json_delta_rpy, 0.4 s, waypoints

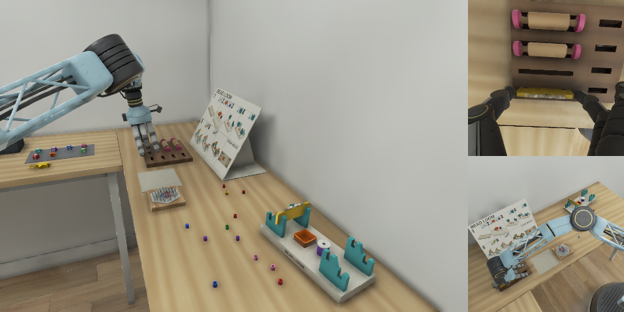R 728 546 47, 13 -3 -99, -24 -97 0, 114, tips 0 -72 176, 30 124 157, 0 65 178, -30 121 160. Base. Camera 283 -665 529, 56 73 -40, 80 -61 2

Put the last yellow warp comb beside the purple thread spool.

{"arm": {"position": {"x": 0.2, "y": 0.3, "z": 6.7}, "grip": 0.61, "thumb": {"thumb_x": 0.0, "thumb_y": 9.5, "thumb_z": 1.0}, "index": {"index_x": 0.0, "index_y": -3.0, "index_z": 3.0}, "middle": {"middle_x": 0.0, "middle_y": -17.8, "middle_z": 0.9}, "ring": {"ring_x": 0.0, "ring_y": 2.0, "ring_z": -2.0}}, "base": {"forward": -0.2, "left": 0.0, "turn_left": 0.0}}
